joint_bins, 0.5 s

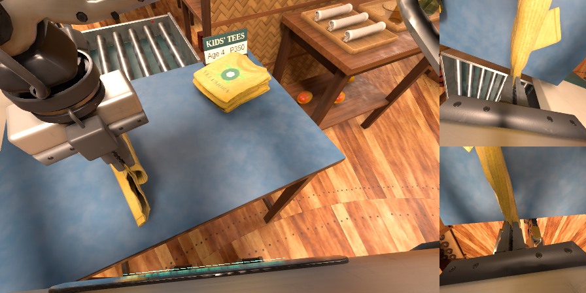R joints 110 -9 -93 99 -72 81 79, 264 124 222, 0 0 -100, 45 -89 0, 4. L joints 99 34 -97 54 -90 87 -132, 612 306 223, 15 8 -99, -46 89 0, 4. Torso joints 439. Base. Head -5 57. Camera 110 -6 479, 54 -5 -84, -9 -100 0

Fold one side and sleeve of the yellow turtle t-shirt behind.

137 135 144 121 139 147 99 1 142 132 130 119 131 148 131 3 128 128 128 128 128 128
